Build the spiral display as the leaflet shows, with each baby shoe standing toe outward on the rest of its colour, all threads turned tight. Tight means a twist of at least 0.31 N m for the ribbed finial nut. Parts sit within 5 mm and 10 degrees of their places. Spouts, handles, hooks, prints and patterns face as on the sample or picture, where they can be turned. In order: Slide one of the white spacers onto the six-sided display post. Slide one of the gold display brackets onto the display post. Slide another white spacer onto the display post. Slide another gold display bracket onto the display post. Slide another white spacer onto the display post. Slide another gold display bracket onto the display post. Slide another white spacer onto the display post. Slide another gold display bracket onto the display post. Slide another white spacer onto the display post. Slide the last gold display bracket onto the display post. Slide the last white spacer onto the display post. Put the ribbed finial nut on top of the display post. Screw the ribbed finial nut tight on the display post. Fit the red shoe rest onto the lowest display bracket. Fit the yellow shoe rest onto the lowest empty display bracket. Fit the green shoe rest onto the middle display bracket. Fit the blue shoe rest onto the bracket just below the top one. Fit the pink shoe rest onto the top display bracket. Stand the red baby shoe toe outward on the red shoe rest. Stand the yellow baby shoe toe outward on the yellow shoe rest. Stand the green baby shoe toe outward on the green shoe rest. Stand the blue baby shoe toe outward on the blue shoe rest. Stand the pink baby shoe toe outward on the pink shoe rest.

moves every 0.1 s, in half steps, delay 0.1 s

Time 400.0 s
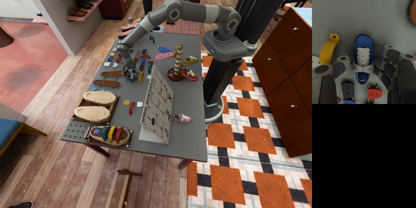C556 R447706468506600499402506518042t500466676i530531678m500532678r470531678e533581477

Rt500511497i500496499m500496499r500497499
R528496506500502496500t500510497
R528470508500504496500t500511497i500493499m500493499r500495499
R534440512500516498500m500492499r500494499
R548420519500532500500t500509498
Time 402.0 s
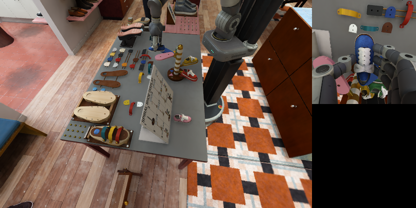C556 R505648490497600494522507597037t500470675i530528678m500530678r470528678e591516480

R576482533500560498500
R566488529500554498500
R554492523502542498500
R534496516502526498500
R514498508
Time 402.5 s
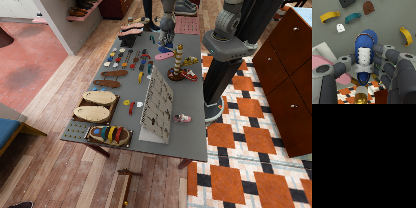C556 R520645496495600495562507578037t500470675i530528678m500530678r470528678e604511485

hold
hold
R504498502
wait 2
R506496504
hold
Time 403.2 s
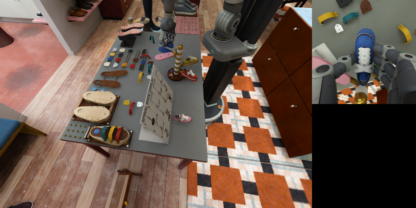C556 R520645497496600495562506578037t500470675i530528678m500530678r470528678e604511485

hold
hold
R502518500502502502500
R502538498
R502542500
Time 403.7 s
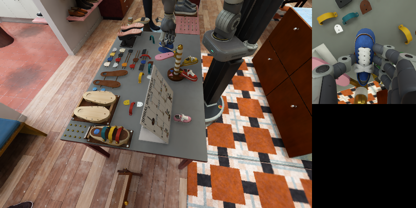C556 R520649496495600496562506578037t500470675i530528678m500530678r470528678e601512483

R502534502500502500500
R502524504
R502516502t500507498i500497499m500493498r500496499
Rt500502500i500499500m500498500r500499500
R504500502t500499500i500501500m500501500r500501500
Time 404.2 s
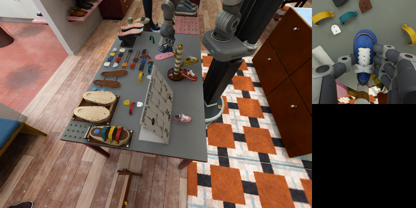C556 R520656496496600496563506577037t500470675i530528677m500530678r470528678e596514481

Rt500498500i500502500m500503500r500502500
Rt500497500i500504500m500504500r500504500
Rt500496500i500505501m500504500r500505500
Rt500493500i500509501m500506500r500506500
Ri500509501m500504500r500505500
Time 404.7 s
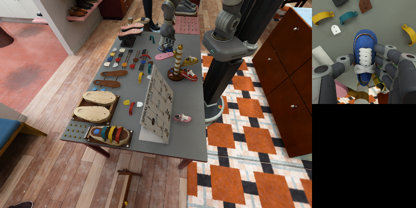C556 R520656496496600496563506577050t500464676i530535678m500537678r470535678e596514481

Rm500502500
Ri500501500
hold
hold
R504470502t500497500i500502500m500503500r500503500
R504438498
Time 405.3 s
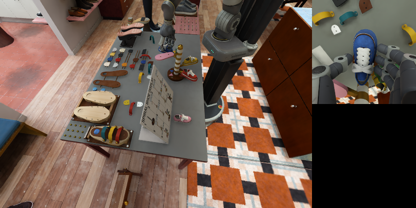C556 R520655496496600496563506577054t500461676i530538678m500538678r470537678e598513481

R508420474502496500500t500497500
R509422442502492500500m500501500
R513442408502488500500
R518466388502486498500
R520486378502486498500
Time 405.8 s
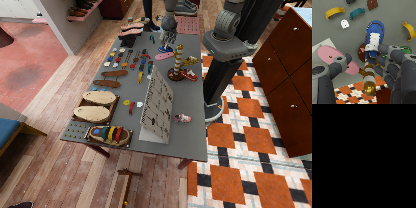C556 R522637481496600496557506582059t500458676i530540678m500540678r470540678e613509487

R520500376502486498500
R524510378502486498500
R526516380500486498500
R526524382500486500500
R526530382500486500500
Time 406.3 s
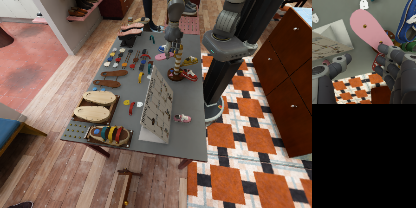C556 R527640443498600498544503590059t500458676i530540678m500540678r470540678e610511477

R528538384500486500500
R528542386500486500500
R530548390500486500500
R531554392500486500500
R531558394500486500500
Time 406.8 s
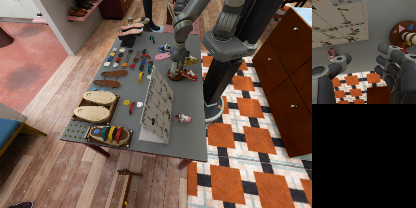C556 R535653411499600499532501595059t500458676i530540678m500540678r470540678e605517456

R531562398500488500500
R533568402498488500500
R531572406498488502500
R529576408500488502500
R531582410500488500500
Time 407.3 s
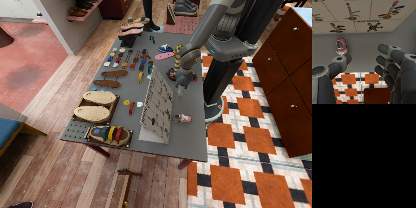C556 R543671383499600501520500598059t500458676i530540678m500540678r470540678e601531434

R531586416500488500500
R529586422498490502500
R523574438498492502500
R515558456498494500500
R508532478
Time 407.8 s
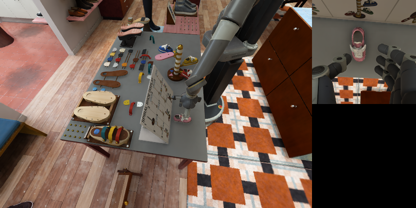C556 R550692364500600501511499599059t500458676i530540678m500540678r470540678e600549416

hold
hold
hold
hold
hold
